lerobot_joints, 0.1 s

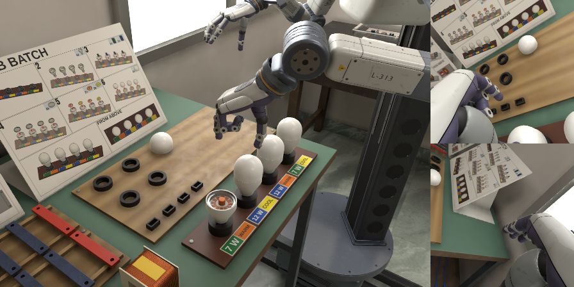R joints 10 30 -32 133 15 -67 22, 463 -83 988, 30 16 -94, 83 44 34, 96, tips 15 -12 123, 21 106 124, 4 106 125, -13 107 122, -28 104 102. L joints -19 61 22 109 74 -63 -16, 446 456 976, 0 0 -100, -93 36 0, 43, tips 15 -7 124, 15 -87 126, 6 -43 73, -10 -40 62, -21 -39 58. Torso joints 783. Base. Camera 489 1061 1358, 0 -84 -55, -100 -1 1
{"right_j1.pos": 9.7, "right_j2.pos": 30.3, "right_j3.pos": -31.6, "right_j4.pos": 133.1, "right_j5.pos": 15.3, "right_j6.pos": -66.7, "right_j7.pos": 21.5, "right_grip.pos": 100, "right_thumb_x.pos": 15.0, "right_thumb_y.pos": -12.1, "right_thumb_z.pos": 123.1, "right_index_x.pos": 21.1, "right_index_y.pos": 105.7, "right_index_z.pos": 124.2, "right_middle_x.pos": 4.0, "right_middle_y.pos": 106.3, "right_middle_z.pos": 125.3, "right_ring_x.pos": -12.5, "right_ring_y.pos": 106.7, "right_ring_z.pos": 121.6, "right_little_x.pos": -28.1, "right_little_y.pos": 104.4, "right_little_z.pos": 102.2, "left_j1.pos": -18.6, "left_j2.pos": 61.5, "left_j3.pos": 21.7, "left_j4.pos": 108.8, "left_j5.pos": 74.4, "left_j6.pos": -63.3, "left_j7.pos": -16.2, "left_grip.pos": 45, "left_thumb_x.pos": 15.0, "left_thumb_y.pos": -6.8, "left_thumb_z.pos": 124.2, "left_index_x.pos": 15.1, "left_index_y.pos": -86.7, "left_index_z.pos": 125.6, "left_middle_x.pos": 6.3, "left_middle_y.pos": -43.3, "left_middle_z.pos": 72.6, "left_ring_x.pos": -9.9, "left_ring_y.pos": -39.8, "left_ring_z.pos": 62.4, "left_little_x.pos": -21.3, "left_little_y.pos": -38.8, "left_little_z.pos": 57.7, "t1.pos": 782.8, "forward.pos": 0.0, "left.pos": 0.0, "turn_left.pos": 0.0}

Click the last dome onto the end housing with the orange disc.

{"right_j1.pos": 9.8, "right_j2.pos": 30.3, "right_j3.pos": -31.6, "right_j4.pos": 133.1, "right_j5.pos": 15.3, "right_j6.pos": -66.7, "right_j7.pos": 21.5, "right_grip.pos": 100, "right_thumb_x.pos": 14.9, "right_thumb_y.pos": -12.0, "right_thumb_z.pos": 123.1, "right_index_x.pos": 21.1, "right_index_y.pos": 105.6, "right_index_z.pos": 124.3, "right_middle_x.pos": 3.9, "right_middle_y.pos": 106.3, "right_middle_z.pos": 125.3, "right_ring_x.pos": -12.6, "right_ring_y.pos": 106.7, "right_ring_z.pos": 121.6, "right_little_x.pos": -28.1, "right_little_y.pos": 104.3, "right_little_z.pos": 102.2, "left_j1.pos": -3.5, "left_j2.pos": 63.4, "left_j3.pos": 4.1, "left_j4.pos": 107.9, "left_j5.pos": 68.9, "left_j6.pos": -61.4, "left_j7.pos": -6.8, "left_grip.pos": 46, "left_thumb_x.pos": 14.7, "left_thumb_y.pos": -6.6, "left_thumb_z.pos": 124.2, "left_index_x.pos": 14.7, "left_index_y.pos": -87.8, "left_index_z.pos": 125.6, "left_middle_x.pos": 6.3, "left_middle_y.pos": -43.7, "left_middle_z.pos": 74.3, "left_ring_x.pos": -9.9, "left_ring_y.pos": -39.8, "left_ring_z.pos": 64.4, "left_little_x.pos": -20.9, "left_little_y.pos": -38.6, "left_little_z.pos": 59.2, "t1.pos": 782.7, "forward.pos": 0.1, "left.pos": -0.1, "turn_left.pos": 0.0}
